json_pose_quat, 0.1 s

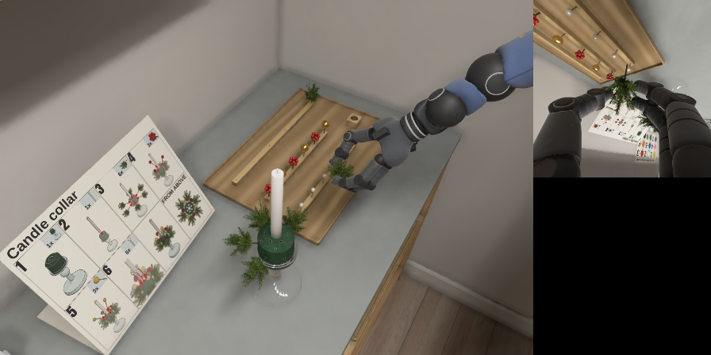R 602 -517 167, 62 32 -72, -64 73 -23, 32, tips 0 -27 177, 15 27 178, -15 27 178. Base. Camera 370 175 898, 36 -58 -73, -85 -53 0
{"arm": {"position": [0.602, -0.517, 0.167], "rotation": [0.373, -0.366, 0.852, 0.025], "gripper": 0.032, "thumb": [0.000, -0.027, 0.177], "index": [0.015, 0.027, 0.178], "middle": [-0.015, 0.027, 0.178]}, "base": [0.000, 0.000, 0.000]}

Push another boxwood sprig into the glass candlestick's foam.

{"arm": {"position": [0.581, -0.482, 0.168], "rotation": [0.447, -0.450, 0.773, 0.016], "gripper": 0.017, "thumb": [0.000, -0.021, 0.175], "index": [0.015, 0.022, 0.176], "middle": [-0.015, 0.023, 0.177]}}
